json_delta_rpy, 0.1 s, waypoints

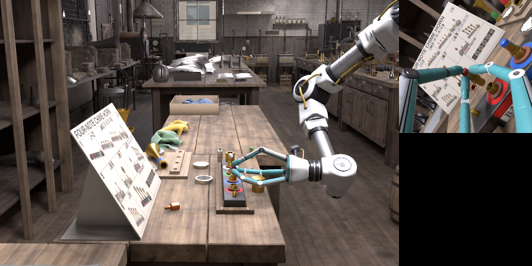R 536 -164 100, 98 -22 0, -2 -5 -100, 10, tips 0 -11 198, 11 7 199, -9 5 199. Base. Camera 722 1032 471, -7 -97 -22, -100 7 -1

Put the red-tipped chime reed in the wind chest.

{"arm": {"position": {"x": -1.5, "y": 0.9, "z": -7.7}, "rotation": {"roll": -1.3, "pitch": 0.4, "yaw": 0.0}, "grip": 0.00, "thumb": {"thumb_x": 0.0, "thumb_y": 3.7, "thumb_z": -1.1}, "index": {"index_x": -15.1, "index_y": -4.2, "index_z": -5.1}, "middle": {"middle_x": 17.9, "middle_y": -4.1, "middle_z": -7.0}}}
